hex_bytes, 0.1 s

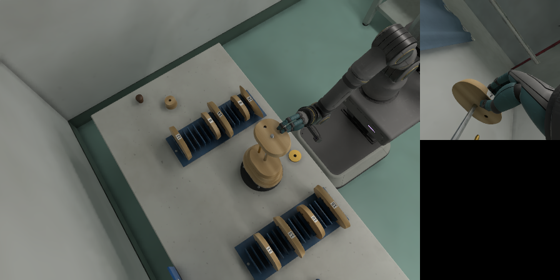R 158 934 382, -85 -4 -52, 5 -100 -1, 13, tips 12 27 105, 17 52 105, 3 52 105. Base. Camera 1302, -6 93 36, 100 6 0

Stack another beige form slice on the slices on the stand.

8087917FC7F5803801FFF800800800800800800800800800800800800
